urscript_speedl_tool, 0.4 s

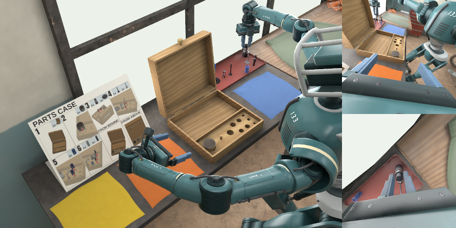R 350 1031 1583, 1 100 0, 98 -1 19, 24. L -26 926 801, 71 37 60, 65 0 -76, 110. Base. Camera 1907, -3 69 72, 100 5 0

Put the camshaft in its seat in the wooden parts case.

speedl(in_tool([0.000, 0.000, -0.006, 0.00, 0.00, 0.00]), a=5) # right
rq_move(236) # right
speedl(in_tool([0.000, 0.000, 0.000, 0.00, 0.00, 0.00]), a=5) # left
rq_move(0) # left
set_base([0.000, 0.000, 0.000])
